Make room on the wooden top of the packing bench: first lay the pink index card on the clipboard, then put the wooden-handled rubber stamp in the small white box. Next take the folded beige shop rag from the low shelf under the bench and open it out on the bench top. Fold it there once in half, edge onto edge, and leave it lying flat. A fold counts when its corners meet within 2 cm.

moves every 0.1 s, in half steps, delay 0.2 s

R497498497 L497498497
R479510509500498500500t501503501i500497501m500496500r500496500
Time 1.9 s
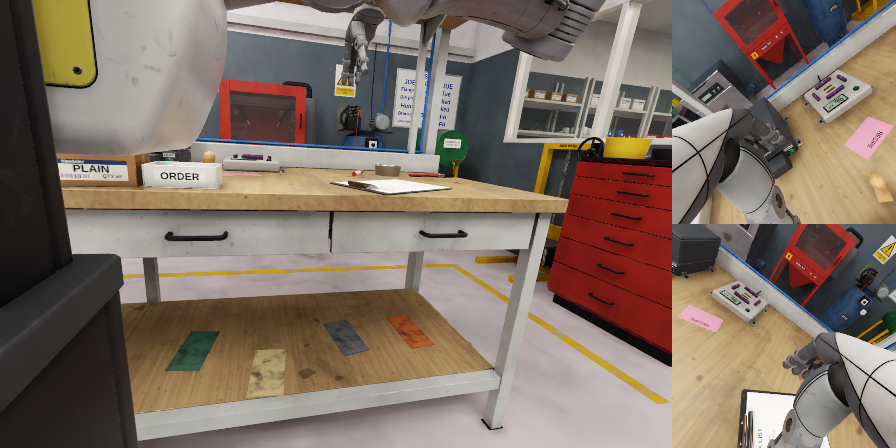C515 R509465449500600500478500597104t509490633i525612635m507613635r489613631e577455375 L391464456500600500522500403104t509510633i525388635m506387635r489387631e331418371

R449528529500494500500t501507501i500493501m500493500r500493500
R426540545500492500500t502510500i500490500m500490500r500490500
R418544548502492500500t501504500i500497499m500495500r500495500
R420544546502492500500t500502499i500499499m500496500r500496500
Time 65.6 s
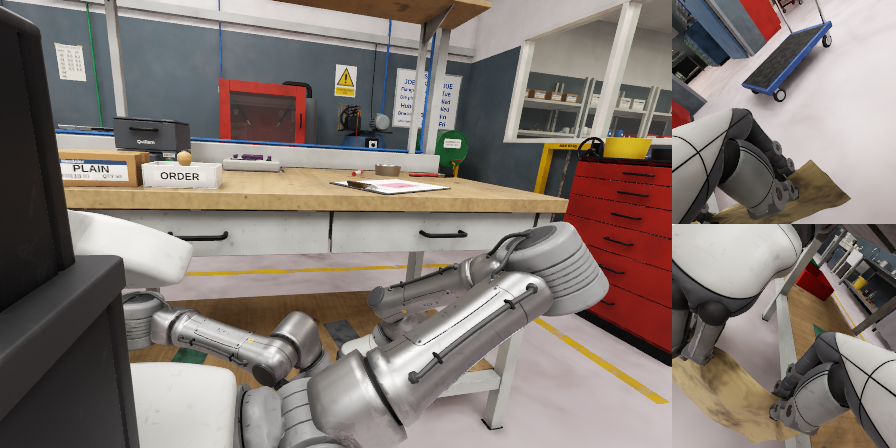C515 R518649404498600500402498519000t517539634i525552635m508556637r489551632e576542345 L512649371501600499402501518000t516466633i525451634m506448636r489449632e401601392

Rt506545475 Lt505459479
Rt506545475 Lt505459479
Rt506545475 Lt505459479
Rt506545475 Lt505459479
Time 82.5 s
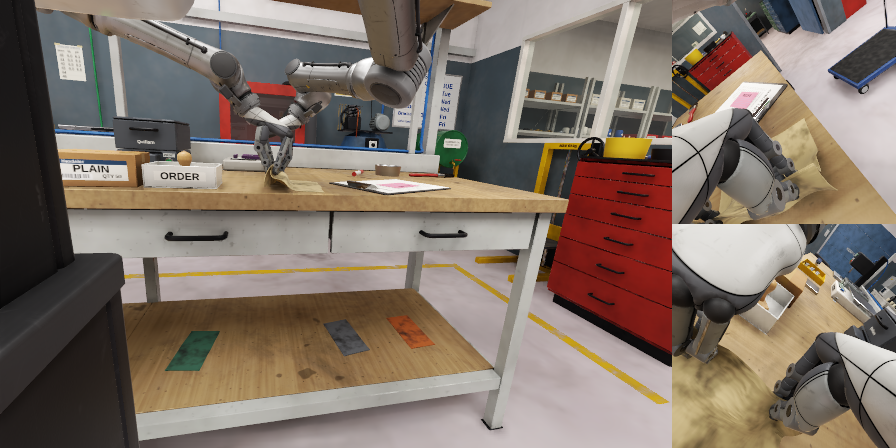C515 R458523471499600500403499478000t517539634i525552635m508556637r489551632e528470406 L465523440501600500403501477000t516465633i525451634m506448636r489449632e368442393

R503508497t506545475 L503508497t505459479
R508518498t506545475 L508516498t505459479
R515520501t506545475 L514518499t505459479
R519516502t506545475 L517516502t505459479
R519514502t506545475 L519516502t505459479
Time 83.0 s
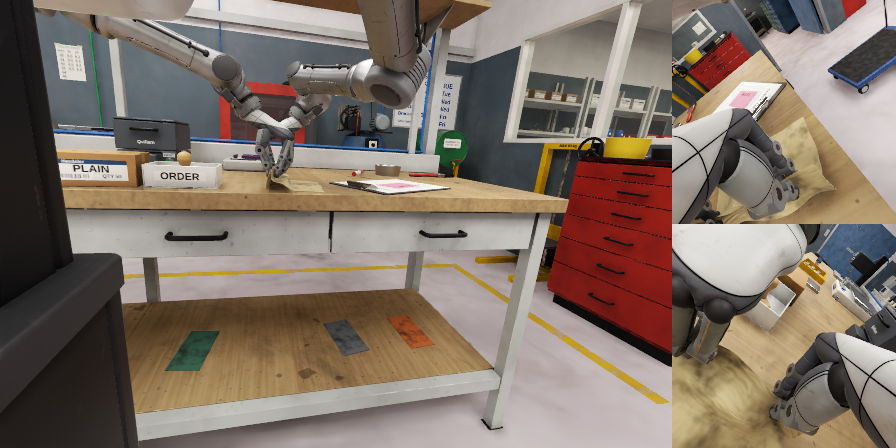C515 R459525471499600500402499478000t517539634i525552635m508556637r489551632e528471406 L466525440501600500403501478000t516465633i525451634m506448636r489449632e370444393

R516512501500500500500t506545475 L518514500t505459479
R512512499t506545475 L512514499t505459479
R506512499t506545475 L506512499t505459479
R502508498t506545475 L500506498t505459479
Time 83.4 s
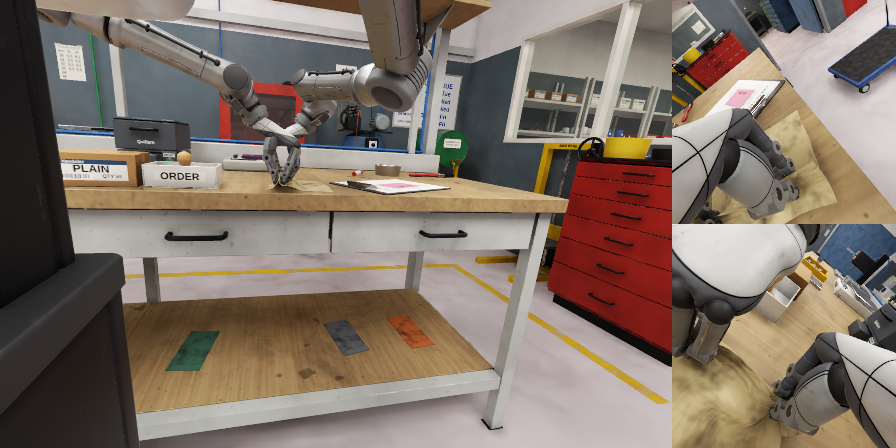C515 R463529472498600500403498478000t517539634i525552635m508556637r489551632e528472405 L470529441501600500403501477000t516465633i525451634m506448636r489449632e375448393

Rt506545475 Lt505459479
Rt506545475 Lt505459479
Rt506545475 Lt505459479
R500508498t506544477i493476487m497484491r500501500 Lt505460481m499513493r500499500
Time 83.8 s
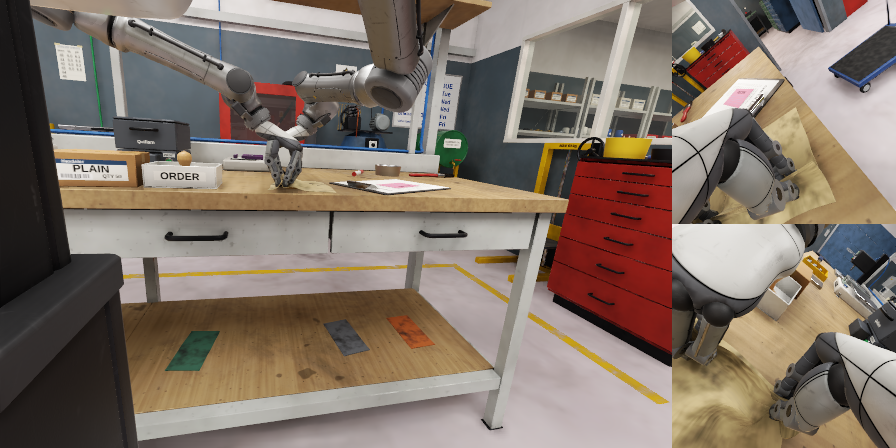C515 R463530473498600500403498478000t517539634i525552635m508556636r489551632e528472405 L471530441501600500403501477000t516465633i525451634m506449635r489449632e376449392

R495506497t503529487i497488494m498495496r500509501 L495502497t503471489i497508496m500502497r499491501
R491506496t498499498i500513501m499516499r500522502 L491502496t499498499i502483502m501479502r499479502
R489506494t496476500i500532501m499532501r500532500 L487502495t497519501i502463503m500466502r500471500
R486504493t495471500i499532499m499525499r500522499 L486502493t496526501i501468501m500472500r500472499
R486504493t495470500i498530498m499522499 L486504493t497520501i498469498m499477498r501484498e494502499
